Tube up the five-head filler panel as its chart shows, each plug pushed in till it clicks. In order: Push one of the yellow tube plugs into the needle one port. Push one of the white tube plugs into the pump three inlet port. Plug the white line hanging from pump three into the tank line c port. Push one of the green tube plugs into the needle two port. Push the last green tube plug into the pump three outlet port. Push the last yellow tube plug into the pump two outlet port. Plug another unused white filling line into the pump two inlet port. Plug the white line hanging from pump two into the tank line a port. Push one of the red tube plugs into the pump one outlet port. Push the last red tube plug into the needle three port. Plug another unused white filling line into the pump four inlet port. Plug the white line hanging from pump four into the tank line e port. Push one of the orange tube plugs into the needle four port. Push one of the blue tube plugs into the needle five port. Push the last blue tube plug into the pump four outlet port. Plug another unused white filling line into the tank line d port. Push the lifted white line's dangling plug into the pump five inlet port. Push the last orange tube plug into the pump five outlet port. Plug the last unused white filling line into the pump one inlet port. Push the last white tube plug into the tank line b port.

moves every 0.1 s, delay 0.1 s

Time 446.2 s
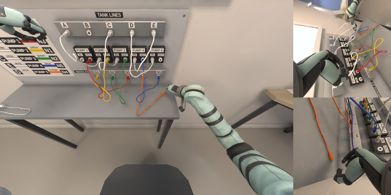C550 R535616357521583552423482561011t515522590i514556592m505537562e589609270 L403534336485582555406506465000t515469590i516452592m505463562e368539249 E500543

R478514519 L452522478502496505500e490522467
R483507514 L454525477502496505500
R490503508 L457528477502496504500
R495500503 L461529477501496503500
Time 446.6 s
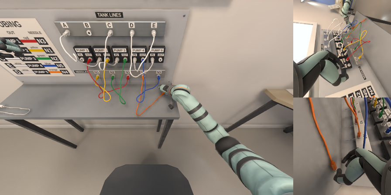C550 R528621364521583552423481561011t515522590i514556592m505537562e582609274 L383546327477578558408502461000t515469590i516452592m505463562e365554238 E500543

R499499501 L467525479500496503500
L474520482500497503500
L486511489
R501498499 L496503496
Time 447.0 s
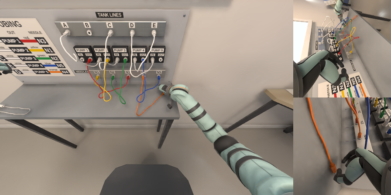C550 R527621364521583552423481561011t515522590i514556592m505537562e582609275 L372555320473577558410500457000t515469590i516452592m505463562e366566232 E500543

hold
hold
hold
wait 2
R502498499 L502498499
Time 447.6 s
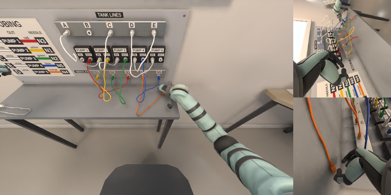C550 R527621364521583552423481561011t515522590i514556592m505537562e581609275 L371555320472577557410500457000t515469590i516452592m505463562e365565232 E500543

hold
hold
hold
R501505498500499501500
R502511498
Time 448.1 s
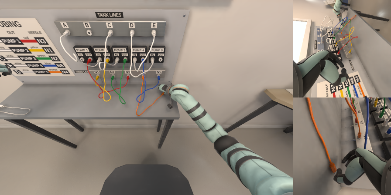C550 R527621364521583552423481561011t515522590i514556592m505537562e582609274 L372555320472577557410500457000t515469590i516452592m505463562e365565232 E500543

R502512499500499501500
R501511499
R501509499
R501505499
